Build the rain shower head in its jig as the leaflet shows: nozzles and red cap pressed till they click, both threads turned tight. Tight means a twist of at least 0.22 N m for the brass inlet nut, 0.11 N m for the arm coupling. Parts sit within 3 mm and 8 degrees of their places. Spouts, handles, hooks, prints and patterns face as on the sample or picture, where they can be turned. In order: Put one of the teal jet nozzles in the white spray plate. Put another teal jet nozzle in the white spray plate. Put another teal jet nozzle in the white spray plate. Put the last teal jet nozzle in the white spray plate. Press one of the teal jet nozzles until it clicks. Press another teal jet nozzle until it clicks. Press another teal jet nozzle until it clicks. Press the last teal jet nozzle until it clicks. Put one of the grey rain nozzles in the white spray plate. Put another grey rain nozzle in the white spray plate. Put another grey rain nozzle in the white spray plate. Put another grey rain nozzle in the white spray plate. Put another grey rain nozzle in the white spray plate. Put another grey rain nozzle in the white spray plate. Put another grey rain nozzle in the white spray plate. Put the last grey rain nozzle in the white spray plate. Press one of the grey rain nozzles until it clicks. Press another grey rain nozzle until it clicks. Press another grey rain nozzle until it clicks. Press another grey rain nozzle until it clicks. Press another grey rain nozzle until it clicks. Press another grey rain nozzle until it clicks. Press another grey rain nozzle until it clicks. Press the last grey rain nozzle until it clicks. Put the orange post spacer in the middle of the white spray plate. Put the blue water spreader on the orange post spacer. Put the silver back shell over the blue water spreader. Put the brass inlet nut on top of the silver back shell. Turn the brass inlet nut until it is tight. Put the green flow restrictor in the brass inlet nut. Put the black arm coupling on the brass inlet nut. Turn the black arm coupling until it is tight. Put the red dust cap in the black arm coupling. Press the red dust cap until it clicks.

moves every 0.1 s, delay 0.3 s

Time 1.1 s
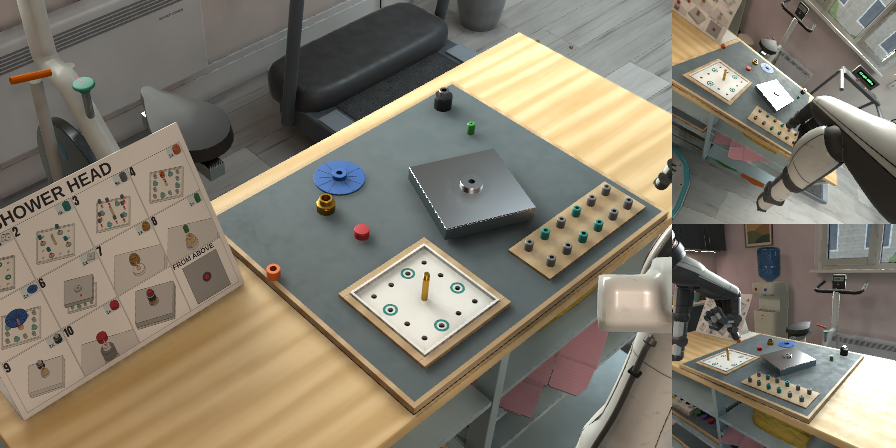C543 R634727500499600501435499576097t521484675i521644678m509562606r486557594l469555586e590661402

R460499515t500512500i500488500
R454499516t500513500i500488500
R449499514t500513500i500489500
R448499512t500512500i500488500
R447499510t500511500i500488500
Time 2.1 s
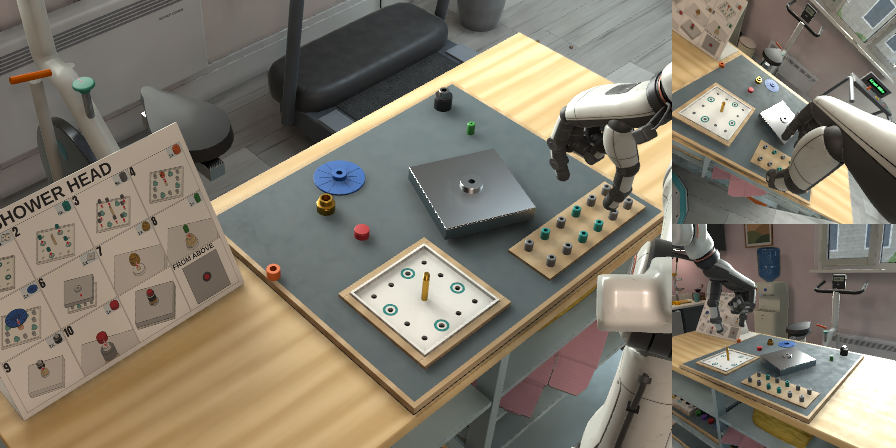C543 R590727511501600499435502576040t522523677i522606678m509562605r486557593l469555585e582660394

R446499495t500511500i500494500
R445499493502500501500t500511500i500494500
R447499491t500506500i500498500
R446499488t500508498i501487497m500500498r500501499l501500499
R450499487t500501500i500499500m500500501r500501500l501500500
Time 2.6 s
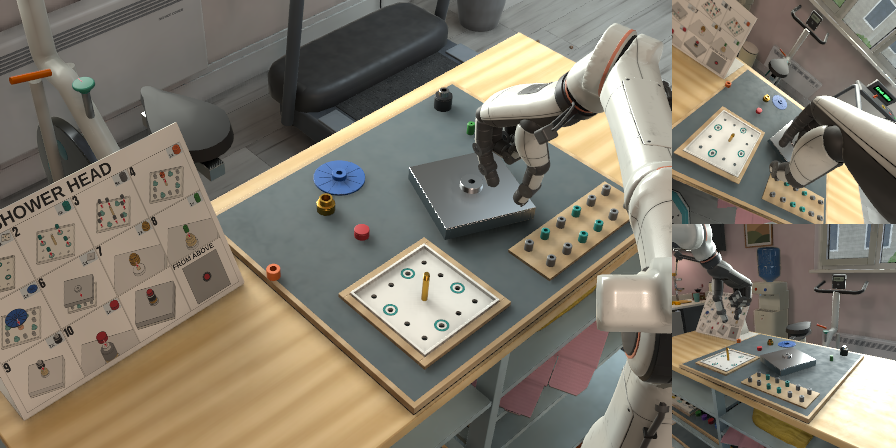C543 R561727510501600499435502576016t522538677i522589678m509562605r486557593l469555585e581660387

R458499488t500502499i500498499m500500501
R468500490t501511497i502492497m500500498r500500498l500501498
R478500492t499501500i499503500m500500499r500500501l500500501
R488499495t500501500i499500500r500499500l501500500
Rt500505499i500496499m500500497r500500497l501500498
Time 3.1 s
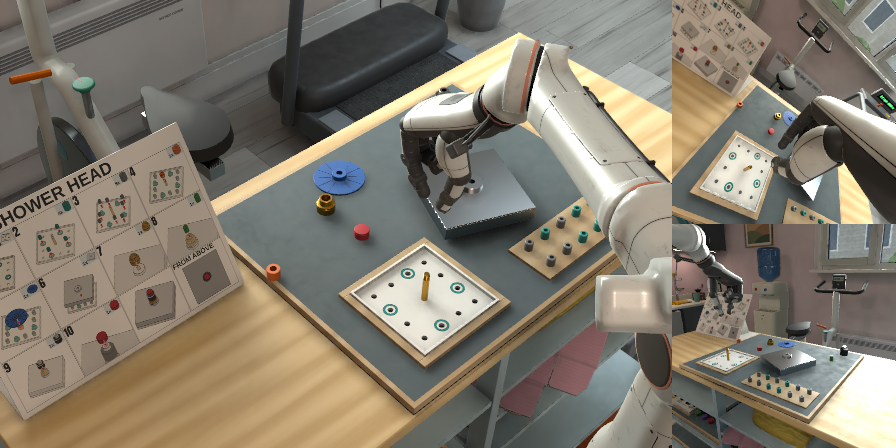C543 R535726504501600500435501576006t522545676i523583677m509562606r486557593l470555584e584661383

Rt501512497i502488496m500500495
Rt500497502i499507502m500500502r500500501l500500501
Ri498512503m500500503
hold
Rm500500501r500500501 B500499500
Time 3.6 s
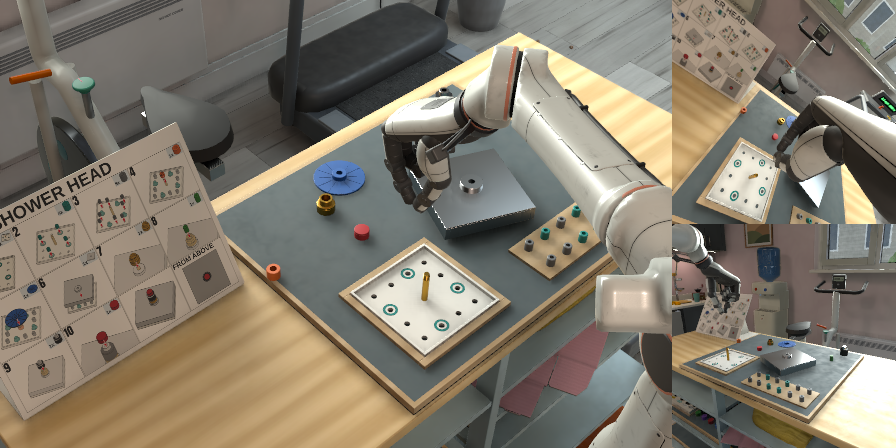C543 R530726502500600500435500576000t522556674i524574674m509562601r486557590l470556582e586661382

B499493500
B498483501
R502500500 B497472501
B497462501
B496452502
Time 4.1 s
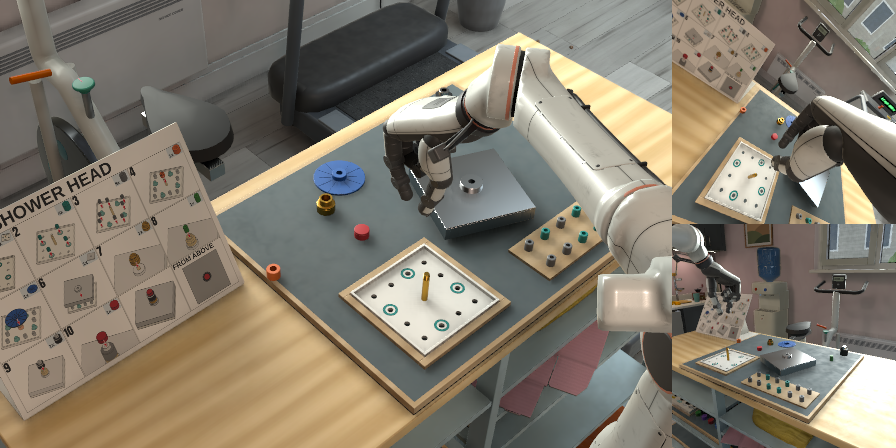C543 R531726503500600500435500576006t522547677i522586678m509562605r486557593l470556585e586661383

B495445503
B494440503
B494436503
B494434503
B494435502
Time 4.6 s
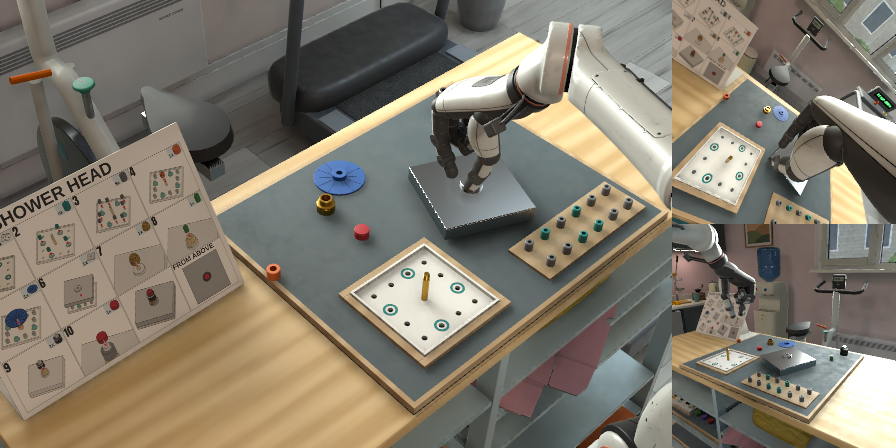C543 R551727517500600500434500575006t522547677i522586678m509562605r486557593l470556585e605661395

B494437502
B494440502
B495447502
B496456502
B497466502
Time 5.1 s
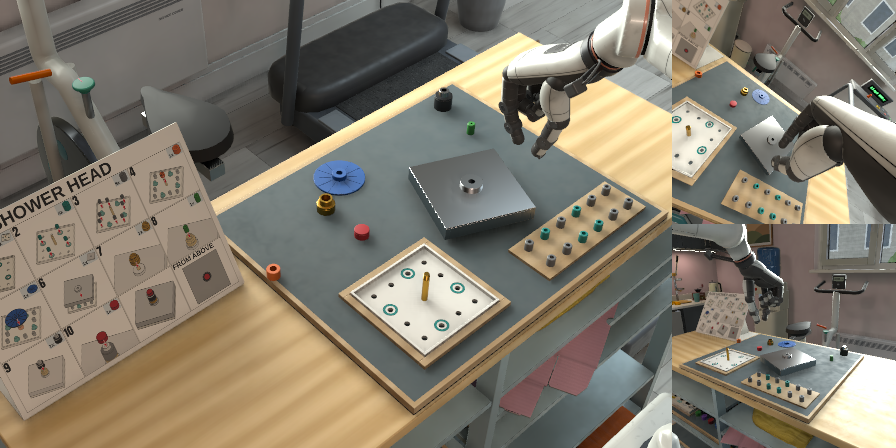C543 R578726537500600500433500575006t522547677i522586678m509562605r486557593l470556585e633661416

B498475501
B499486501
hold
hold
R499499499
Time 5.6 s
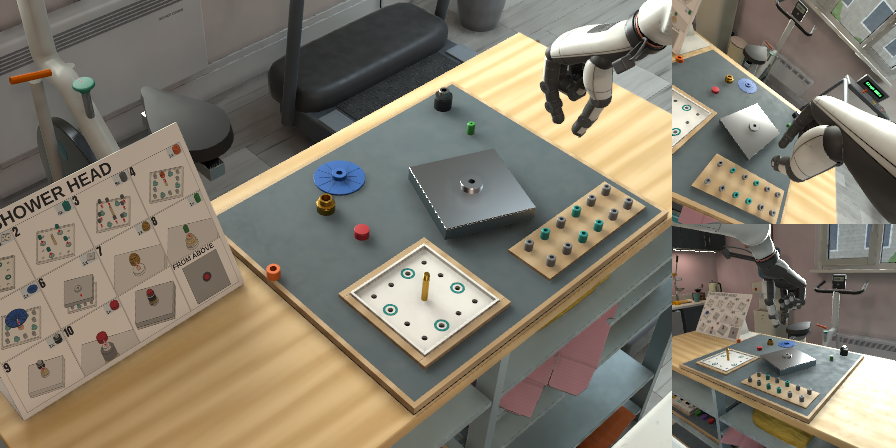C543 R594726549499600500433500574006t522547677i522586678m509562605r486557593l470556585e651661429

hold
hold
hold
hold
R500504500e500505500
R500512500e500512500
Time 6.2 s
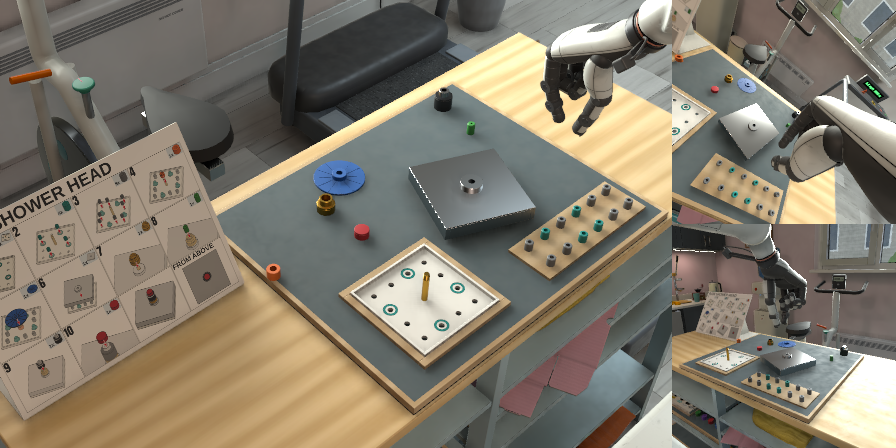C543 R593726549500600500433500574006t522547677i522586678m509562605r486557593l470556585e652661430

R500520500e500518500
R501523500e500521500
R501522499e500521499
R500516499e500520499
R500508500e500513500
hold
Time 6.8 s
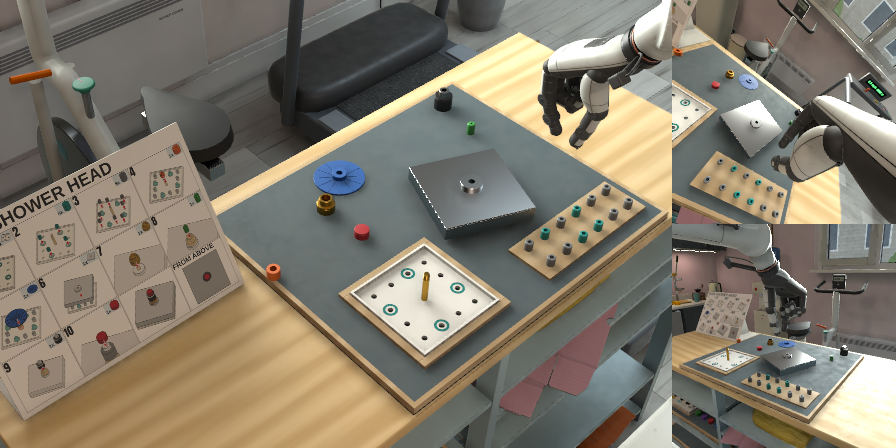C543 R593734549500600500433500574006t522547677i522586678m509562605r486557593l470556585e652668430

hold
hold
hold
R503499500500496500500
R505499500500491500500
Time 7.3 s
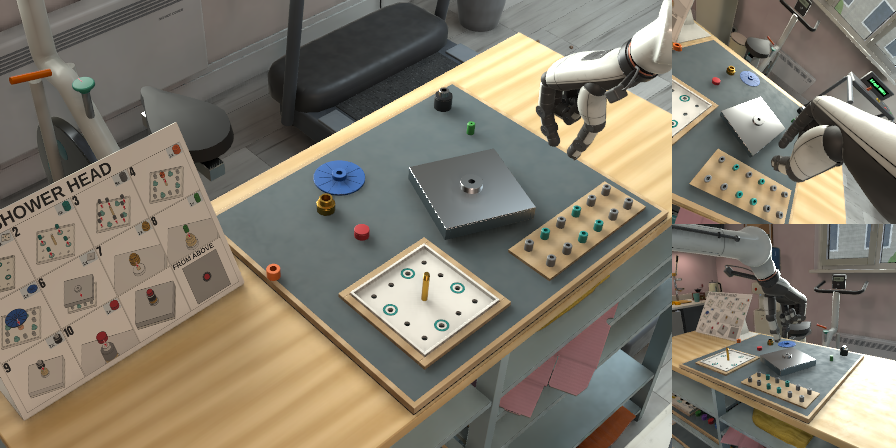C543 R593739549500600500433500574006t522547677i522586678m509562605r486557594l470556585e652673430

R508499501500487500500
R508499502500485500500
R509499502499484500500
R510499502499483500500
R510501502499483500500
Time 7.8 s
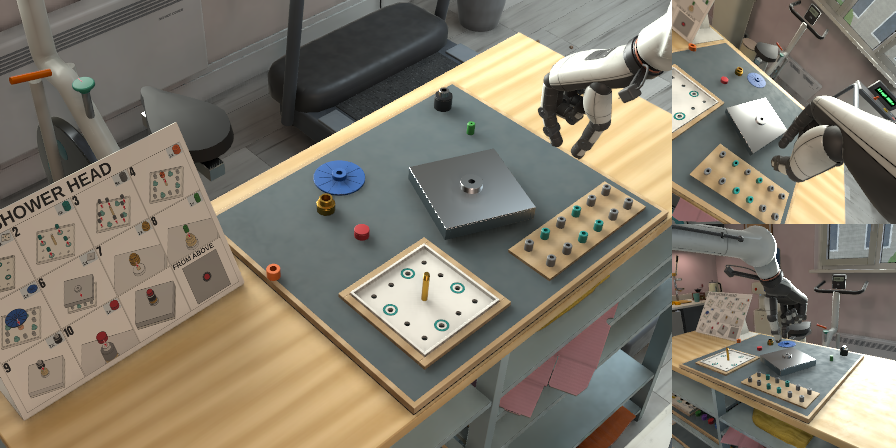C543 R595738549500600500425500566006t522547677i522586678m509562605r486557594l470556585e651673432

R510503502499482500500
R509508501499483500500
R510515501499483500500
R509523501499484500500
R508530502499486500500
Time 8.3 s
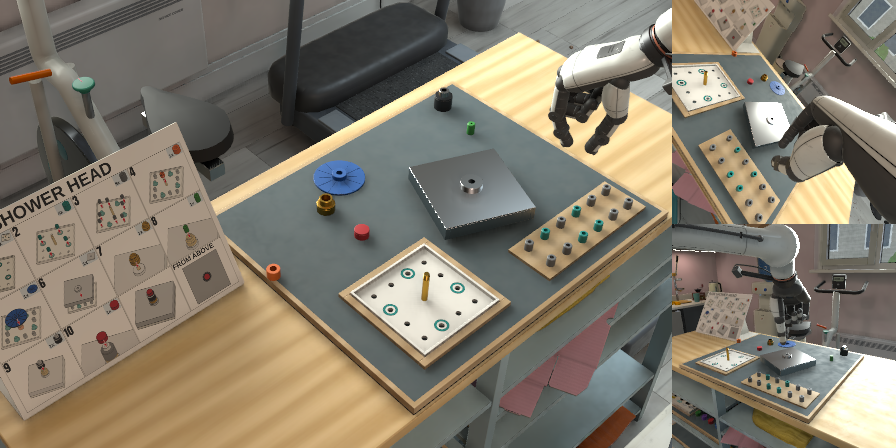C543 R600739551500600501408500538006t522547677i522586678m509562605r486557594l470556585e648672441

R507535501499488500500
R506537501499490500500
R503532500500494500500
R501525499
R500518499
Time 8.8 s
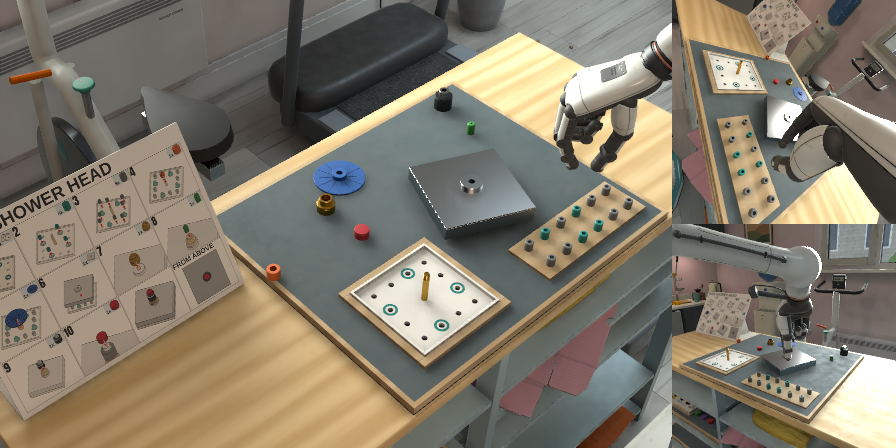C543 R605752551500600500401500511006t522547677i522586678m509562605r486557594l470556585e647673452

R500513499
R500506499
hold
R500499500
hold
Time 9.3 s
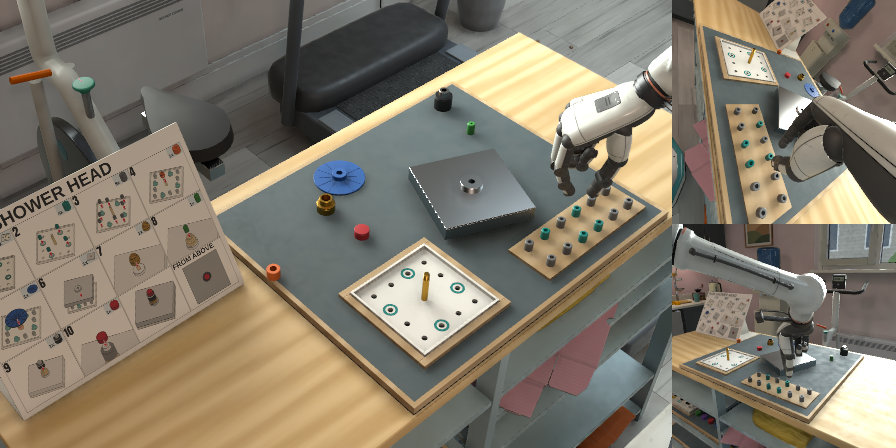C543 R605765552500600500400500505006t522547677i522586678m509562605r486557594l470556585e647673456

R501500500
R501502499
R500504498
R500505499
R500505499
R500505499
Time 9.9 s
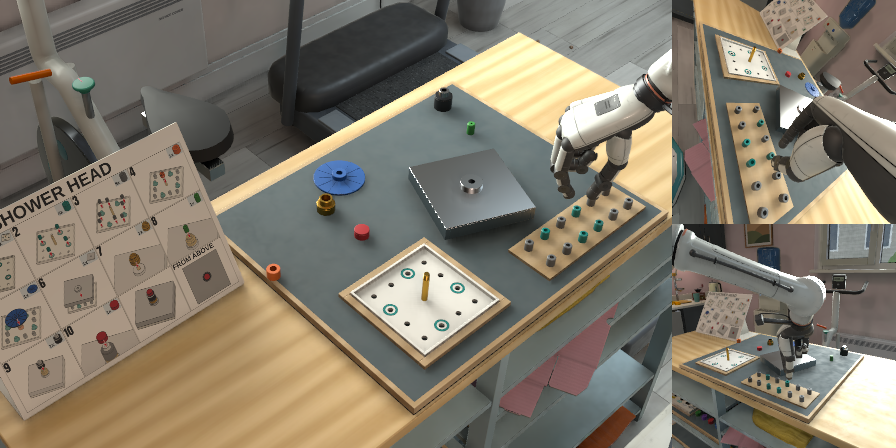C543 R606766552500600500400500506006t522547677i522586678m509562605r486557594l470556585e647673456

R500505499
R500505499
R500506499
R500505500
R500505500
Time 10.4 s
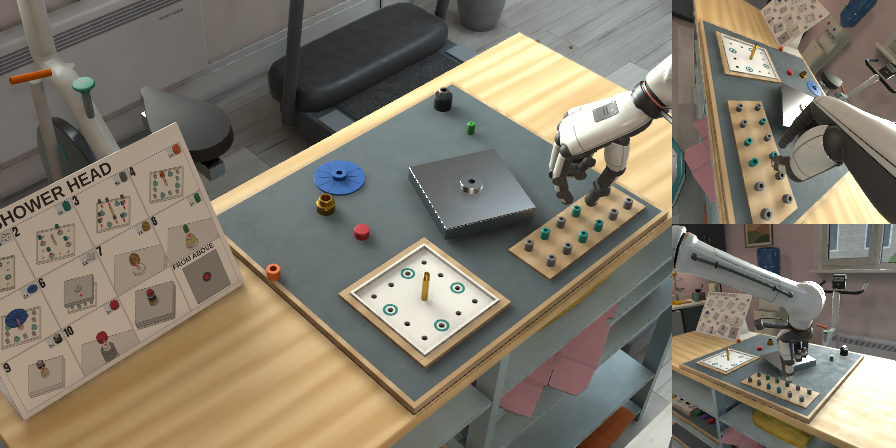C543 R605770551500600500400500506006t522547677i522586678m509562605r486557594l470556585e647674457

R501505499
R501505499
R500504500
R500503500
R500503499
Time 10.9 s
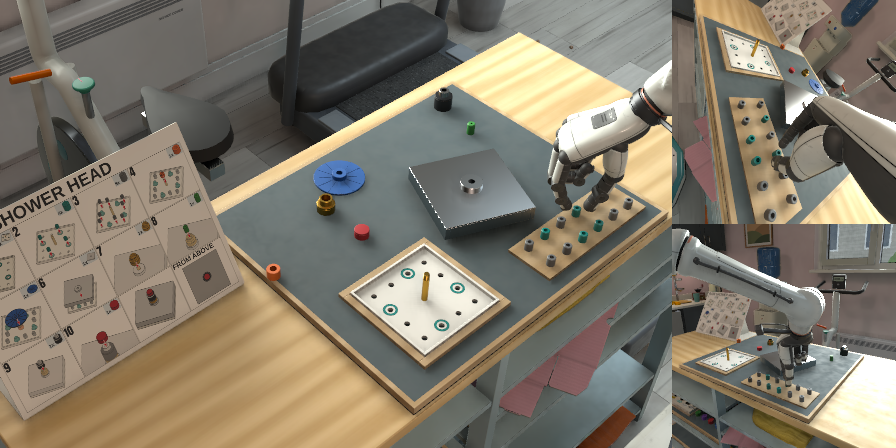C543 R606773551500600500400500506006t522547677i522586678m509562605r486557594l470556585e647674458

R500503499
R500503499
R500503499
R500503500
R500499500
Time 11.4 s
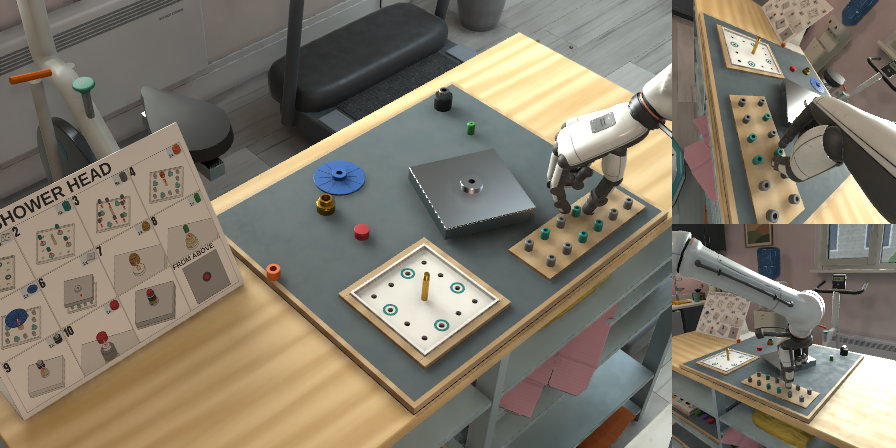C543 R605775551500600500400500506006t522547677i522586678m509562605r486557594l470556585e647674459

Rt499499500
hold
R501500499
hold
hold
R500499499t500505500i500497501
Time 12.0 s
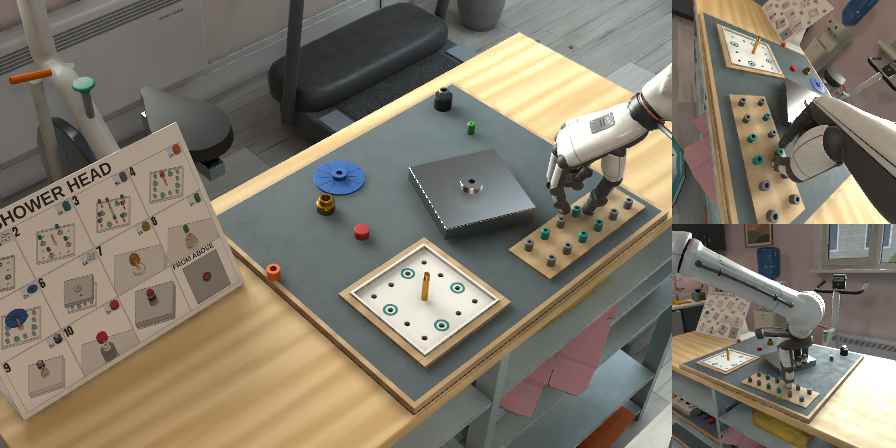C543 R605775551500600500400500506007t521546677i522586678m509562605r486557594l470556585e647674459

R500498499t500506500
Rt500506500i500495500
Rt500506500i501493500
R500499500t501503499i501495499
Rt501507497i501492497m500500497r500501497l500500497
Rt502511495i502488495m500499495r500500496l501500496
